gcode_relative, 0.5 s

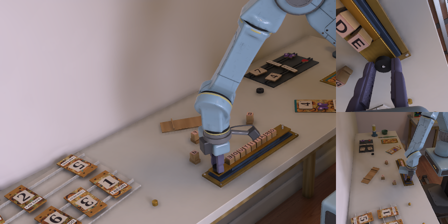R 434 280 42, 0 0 -100, -94 34 0, 24. Camera -297 951 788, 70 -51 -50, -63 -77 -11

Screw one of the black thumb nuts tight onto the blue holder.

G91 G1 X6.8 Y5.8 Z0.9 A0.1 B-0.1 C-45.8 S0.0
